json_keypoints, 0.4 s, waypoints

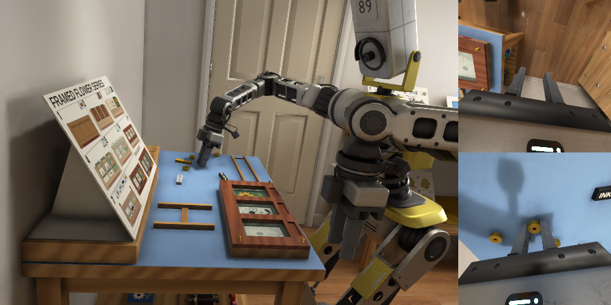R 442 -360 16, 26 1 -97, -5 100 0, 23. L 416 355 121, 0 0 -100, 24 97 0, 36. Base. Camera 783 739 403, -36 -89 -28, -93 34 10
{"right": {"points": [410.4, -361.9, 131.5, 442.6, -381.7, 15.6, 440.5, -339.0, 15.6]}, "left": {"points": [415.6, 355.3, 241.4, 422.5, 382.2, 121.4, 409.2, 328.2, 121.4]}, "base": [0.0, 0.0, 0.000]}

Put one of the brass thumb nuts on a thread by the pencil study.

{"right": {"points": [409.0, -349.6, 192.4, 441.6, -364.5, 76.6, 439.3, -330.1, 76.6]}, "base": [0.1, 0.0, 0.000]}
